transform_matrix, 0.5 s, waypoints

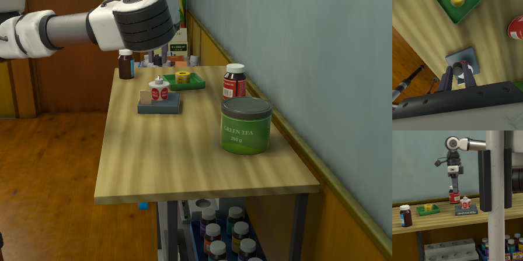R 609 105 122, 0 1 -100, 89 -46 0, 24. Base. Camera 348 -1009 394, 29 87 -39, 95 -31 1
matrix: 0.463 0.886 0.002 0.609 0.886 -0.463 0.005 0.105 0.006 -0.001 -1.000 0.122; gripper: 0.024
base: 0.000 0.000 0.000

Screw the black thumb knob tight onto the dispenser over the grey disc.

matrix: 0.429 0.903 -0.001 0.600 0.903 -0.429 0.001 0.061 0.000 -0.001 -1.000 0.108; gripper: 0.000
